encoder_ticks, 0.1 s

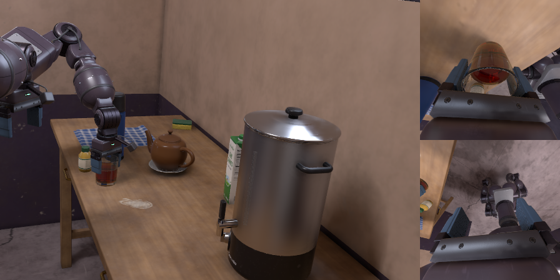R joints 129 36 -69 116 -69 91 -70, 451 83 1109, 0 0 -100, 0 -100 0, 94. L joints 71 116 -81 127 90 -51 17, 457 482 857, 0 -1 -100, -23 -97 1, 79. Torso joints 141. Camera 1237 -794 1506, -29 90 -33, 93 34 10
3518,2458,1263,3365,1258,3083,1247,94,2857,3366,1127,3489,3072,1464,2244,79,141

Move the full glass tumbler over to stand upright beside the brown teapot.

3518,2459,1264,3367,1258,3082,1248,94,2866,3377,1140,3491,3091,1447,2233,75,141
